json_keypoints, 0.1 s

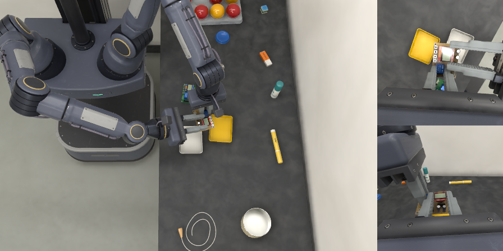R 351 431 926, -25 94 -26, 97 25 -3, 27. L 307 444 915, 9 2 -100, 26 -97 0, 14. Camera 833 345 2182, -35 3 -94, 1 100 3
{"right": {"points": [380.8, 319.1, 956.7, 328.7, 425.5, 926.8, 374.0, 437.0, 925.3]}, "left": {"points": [296.8, 441.3, 1034.8, 311.7, 427.0, 915.3, 302.8, 460.1, 915.2]}}

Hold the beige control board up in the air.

{"right": {"points": [380.9, 318.5, 957.0, 335.8, 426.8, 926.9, 367.2, 434.7, 925.9]}, "left": {"points": [287.8, 438.7, 1030.6, 308.9, 433.1, 912.2, 303.8, 452.4, 912.1]}}
